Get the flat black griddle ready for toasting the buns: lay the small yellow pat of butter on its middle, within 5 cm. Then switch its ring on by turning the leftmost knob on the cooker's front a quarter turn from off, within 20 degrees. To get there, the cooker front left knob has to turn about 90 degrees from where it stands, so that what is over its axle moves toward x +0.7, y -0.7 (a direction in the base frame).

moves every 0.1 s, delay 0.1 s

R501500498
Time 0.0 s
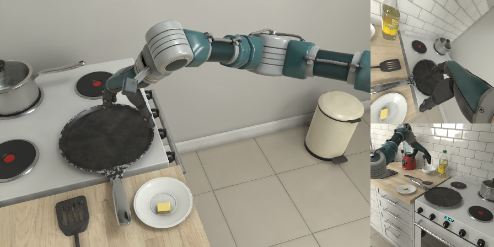C545 R469632391500600499412500547096t515488623i521606624m504606625r487607622l472604602e551616426

Rm500498500
Ri498500500m500481499r500489501l500498501
R500499499i496500500m500456485r500458494l502476507
Ri495500500m502445462r502437467l506446496
Rm502458456r503449447l507439468
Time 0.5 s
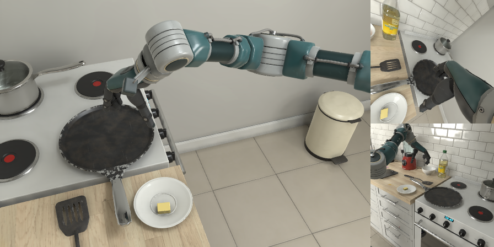C545 R469632391500600499412500547076t515488623i517605624m505553600r488551603l476563606e551616426

Ri498500500m502482469r502476456l504462454
Rr501496479l502488463
Rm500499494l500500483
R501500498i500499500m500500495r500501495l501500494
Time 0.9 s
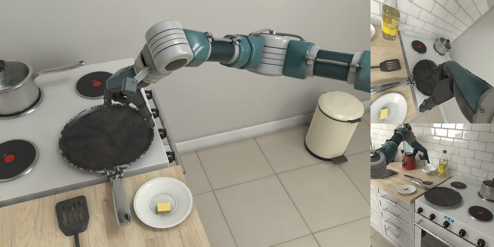C545 R469632391500600499412500547072t515488623i516605624m506544577r490539570l478538561e551616426

R503503495500499500500t500506501i500494501e501499502
R506507491500497500500t500511501i500489501e503496506
R511516484501493500500t500512501i500485501e506503508
R517525476501488500500t500513500i500486500e508514507
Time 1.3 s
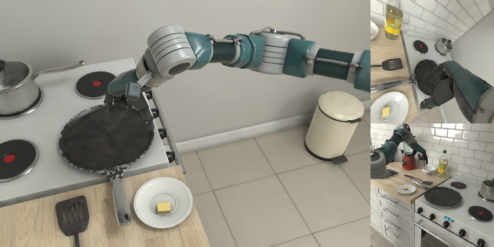C545 R471635388500600499410500543056t515498624i516594625m506544574r490540566l479539559e552615428

R521534470500484500500t500513500i500487500e510524506
R522539469500482500500t500513500i500489500e511527505
R520542471500482500500t500506500i500494500e512527505
R518544473500482500500t500504500i500497500e513530502
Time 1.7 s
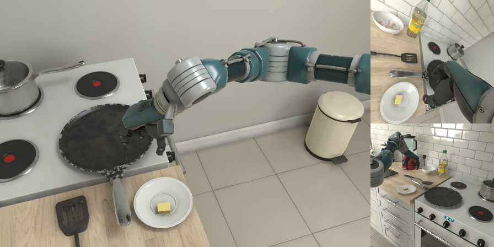C545 R479650376500600500402500520034t515512624i516579625m506544574r490540566l479539559e556625431

R516547476500482500500t500503500e515533500
R514549479500481500500
R511548485500484500500i500496500
R507544490500488500500t500509499i500489499m500500497r500500498l500501498
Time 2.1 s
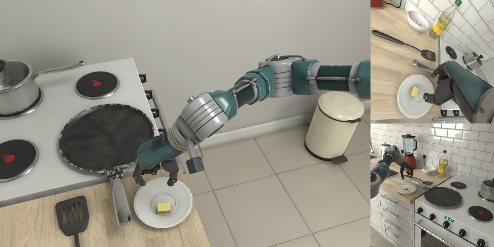C545 R486672367500600500400500493030t515515624i516577625m506544574r490540566l479539559e563638431

R504535494500493500500t500503500i500497500m500499500r500500499l500501500
R502523496t500499500i500504500m500500501r500500501l500500501
R501512498i499507501r500500501
R500504499500500500500i499504500
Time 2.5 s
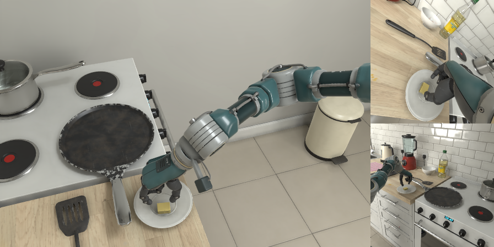C545 R486681366500600500401500489030t515516624i515578626m506544574r490540566l479539560e566643430

Rt500499500
hold
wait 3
R501499497
hold
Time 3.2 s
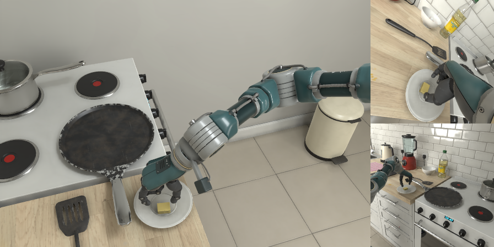C545 R486681366500600500401500489030t515515624i515578625m506544575r490540566l479539560e565643430

hold
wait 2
R501502499
R503504500
R504505501
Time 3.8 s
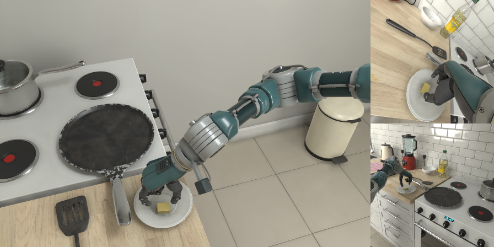C545 R487682366500600500401500488030t515515624i515578625m506544575r490540566l479539560e566643430

R503505501
R502505500
R501506499
R501506499
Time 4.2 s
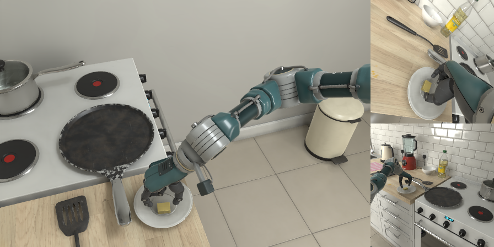C545 R488684367500600500401500489030t515515624i515578625m506544575r490540566l479539560e567644431

R501506499
R501505499
R500505498
R500505498
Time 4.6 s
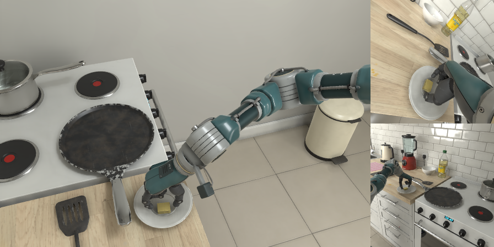C545 R488686367500600500401500489030t515515624i515578625m506544575r490540566l479539560e568645431

R500505498
R501504499
R501504499
R500503499
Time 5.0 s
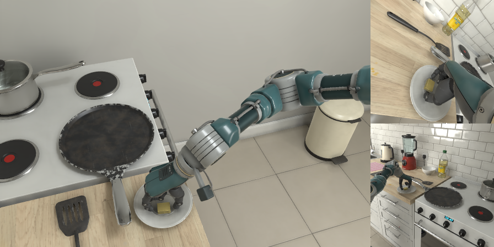C545 R488688367500600500401500488030t515515624i515578625m506544575r490540566l479539560e568646430

R500503499
R500503499
R500500499
hold
hold
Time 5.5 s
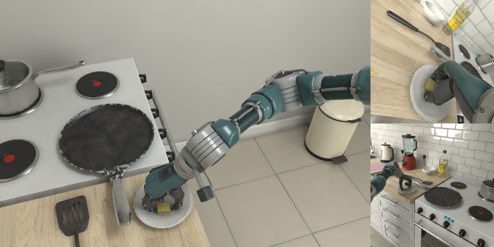C545 R488689367500600500401500488030t515515624i515578625m506544575r490540566l479539560e568646430

R501500499
hold
hold
R501499499i501500501
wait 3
Rt500503500i500496499
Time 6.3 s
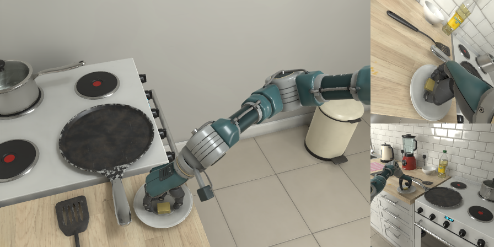C545 R488688367500600500401500489030t515516624i516578626m506544575r490540566l479539560e568646430

Rt500508500i499491499
Rt500501500i499497499
Rt500501500i500499500m500500499r500500499l500500499
Rt500501500i500499500r500499500l501500500
Rt500504500i500496500r500499500
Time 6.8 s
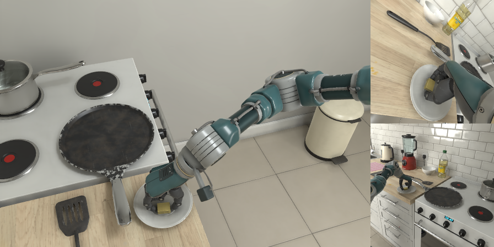C545 R488688367500600500401500489024t515519624i515573625m506544574r490540566l479539559e568646430

Rt500504500r500500501
Rt500504500i500496500m500500501r500501500
Rt500504500i500496500
Rt500504500
Rt500501500i500499500m500500499r500500499l500500499
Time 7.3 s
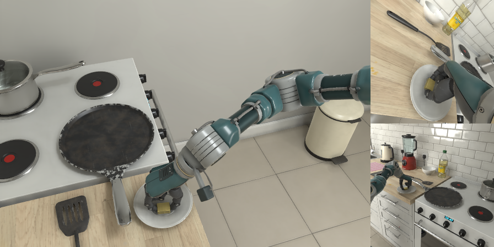C545 R488688367500600500401500489017t515524625i515569626m506543573r490540565l479539559e568646430

Rt500502500i500498500
hold
Rm500500499r500500499
hold
R500499498t500503499i500497499
R500495499
R499490500
R496482506500501500500t500502500i500498500
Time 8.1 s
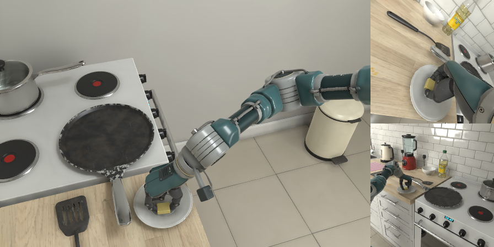C545 R488687367500600500401500489016t515525624i515568625m506543573r490540565l479539559e568646430

R492477513500503500500
R484475523500506500500
R477475532500509500500
R473480538500512500500
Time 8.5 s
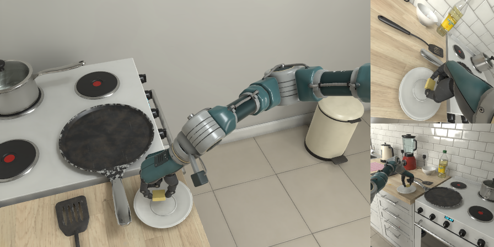C545 R483678374500600500400500494016t515525625i515568626m506543572r490540565l479539559e566641433

R471484541501513500500e493484504
R470489543501512500500e492484502
R469491544500512500500
R470496543500513501500
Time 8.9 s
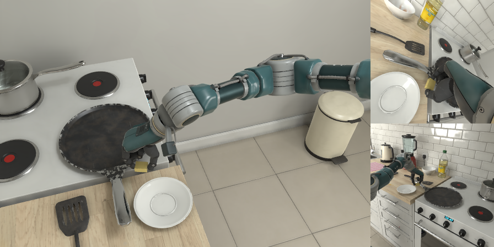C545 R470672392500600500401500512016t515525625i515568626m506543572r490540565l479539559e563634433

R470499543501513501500
R470502544501513501500
R470506543500512500500
R471511542500512501500
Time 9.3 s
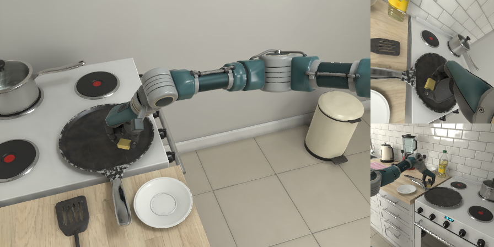C545 R456673413501600500405501531016t515525625i515568626m506543572r490540565l479539559e558631429

R473515538501511501500
R479520530501508501500
R486521521501505501500
R493518511
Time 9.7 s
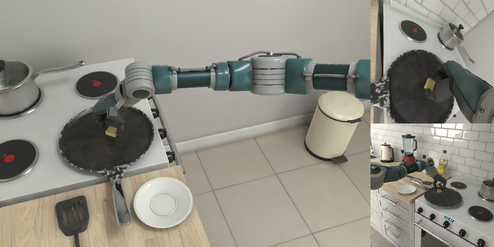C545 R446681426500600499410501543016t515525625i515568626m506543572r490540565l479539559e552629421

R498512503
R500506499
hold
hold
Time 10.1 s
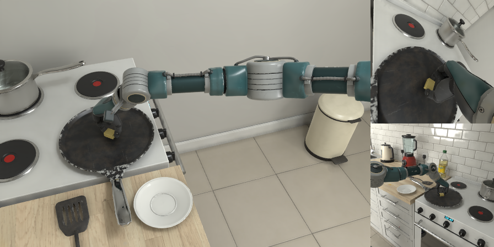C545 R445684428500600500410500543016t515525625i515568626m506543572r490540565l479539559e551629419

hold
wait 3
R502499498
hold
hold
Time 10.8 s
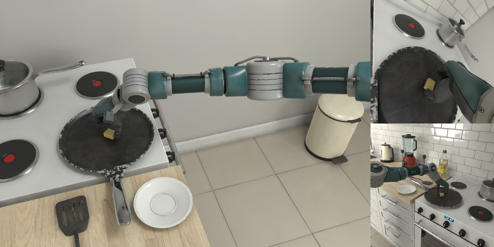C545 R445684427500600500410500543016t515525625i515568626m506543572r490540565l479539559e551629419

hold
R501500499
R501502499
R501503499
R502504499500501500500
R502503499
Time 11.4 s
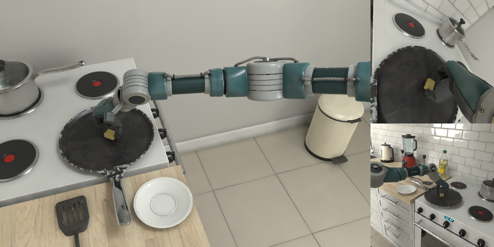C545 R445685428500600500410500543016t515525625i515568626m506543572r490540565l479539559e551630419

R501503498
R501503498
R501503498
R502504499
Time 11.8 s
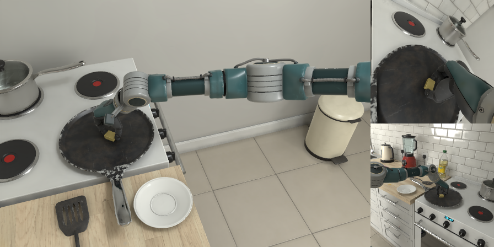C545 R445687428500600500410500544016t515525625i515568626m506543572r490540565l479539559e551630418

R501499499
hold
R501499499
hold
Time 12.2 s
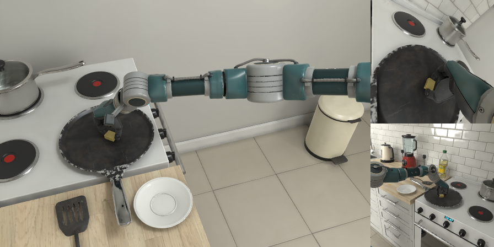C545 R445687428500600500410500544016t515525625i515568626m506543572r490540565l479539559e551630418

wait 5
Rt500499500i500501500
R502498499t500491501i500510501m500500501
Rt500481500i500520500r500500501l500500501
R501497498t500479500i500521500m500500502
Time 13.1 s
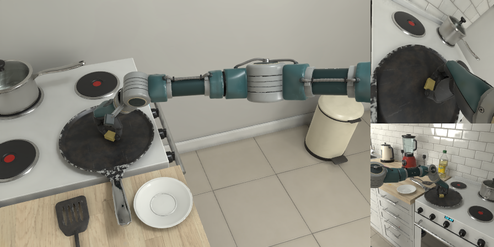C545 R446687428500600500410500544023t515520625i515573626m506543573r490540565l479539559e551630419

Ri500514499
R501495498
R504487499499501502500
R507477500496502504500
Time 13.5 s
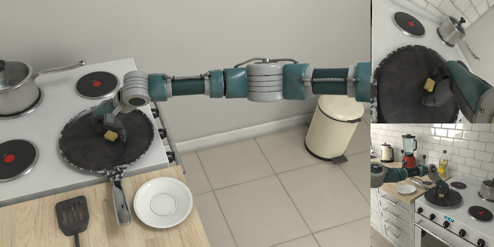C545 R446684428499600499410499544050t515502625i515591625m506543574r490540566l479539560e552630420

R514472500493504508500
R520472500490506512500
R526476501488507514500
R529479501487507514500
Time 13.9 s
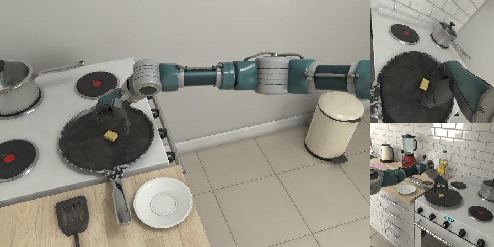C545 R452673428483598488415492552050t515502625i515591625m506543575r490540566l479539560e564635434

R532484501487507513500
R534488500487507514500
R535493500488507514500e546521519
R536497500488507514500
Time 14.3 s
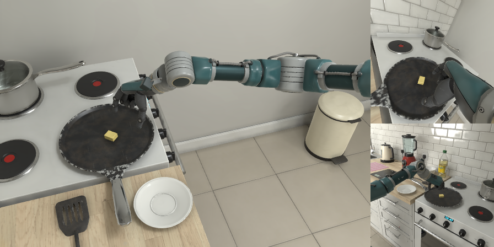C545 R463668428465590475422486561050t515502625i515591625m506543575r490540566l479539560e582644443

R536500500487507514500
R536503500487507514500
R535506499488507514500
R535510499488508514500
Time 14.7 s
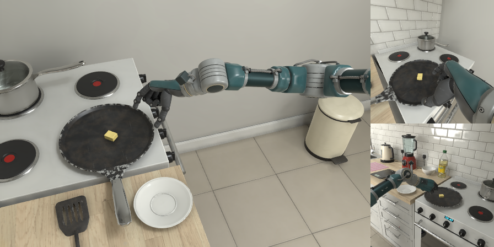C545 R479667428443574465433483572050t515502625i515591625m506543575r490540566l479539560e602654446

R534514499487508514500
R532518499488507514500
R529522498488507514500
R527525498488507514500
